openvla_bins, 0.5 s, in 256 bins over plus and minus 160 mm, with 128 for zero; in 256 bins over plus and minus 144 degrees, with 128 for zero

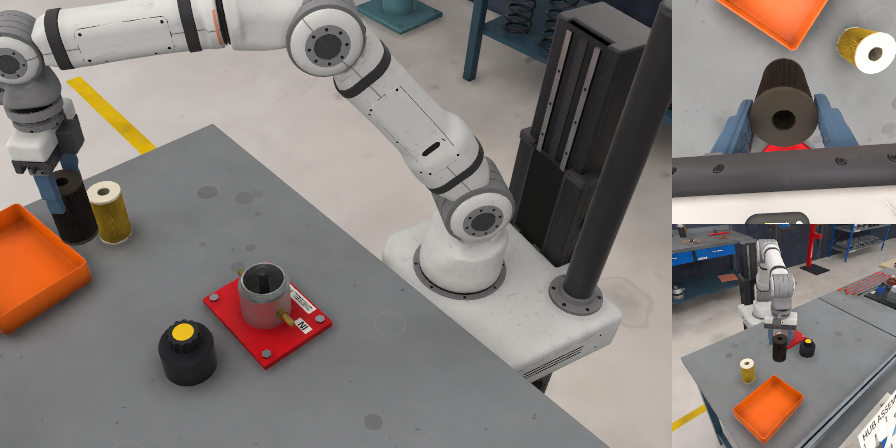R -385 -48 966, 0 72 69, 7 -69 72, 56. Base. Camera 846, 0 -73 -69

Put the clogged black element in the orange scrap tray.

66 148 162 128 129 129 104 128 128 128
